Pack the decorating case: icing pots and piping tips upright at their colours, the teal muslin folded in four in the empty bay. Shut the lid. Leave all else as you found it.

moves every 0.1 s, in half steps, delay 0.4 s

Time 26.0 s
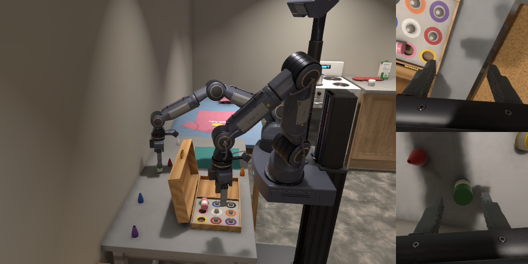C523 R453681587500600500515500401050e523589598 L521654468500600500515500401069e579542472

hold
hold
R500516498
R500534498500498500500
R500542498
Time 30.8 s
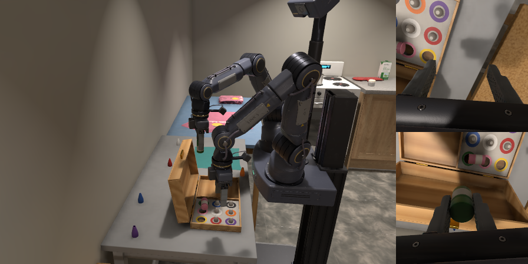C523 R505631517500600501515500401028e560554571 L521654468500600500515500401069e579542472

R502622502
R502614502
R502592504
R502566504
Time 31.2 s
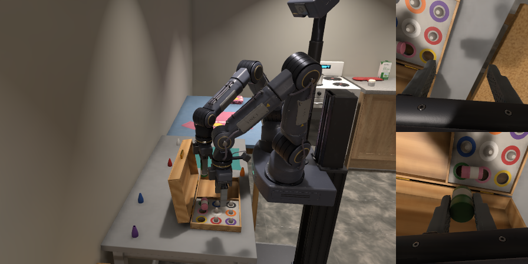C523 R508656514501600500515500401028e557560564 L521654468500600500515500401069e579542472

R502530500
hold
R502504504
R502504504
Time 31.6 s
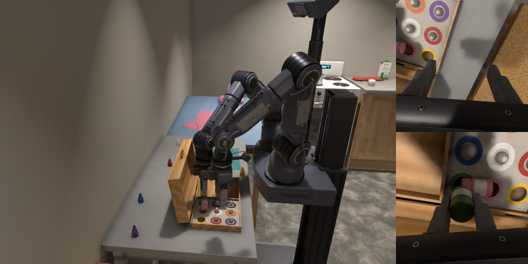C523 R508679514500600500515500401028e551570558 L521654468500600500515500401069e579542472

hold
hold
R502522504
R502540506
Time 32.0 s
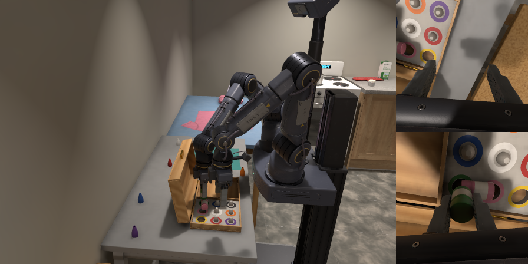C523 R508681514500600499515499401028e550572558 L521654468500600500515500401069e579542472

R504548506
R506544506
R506540506
R506546510
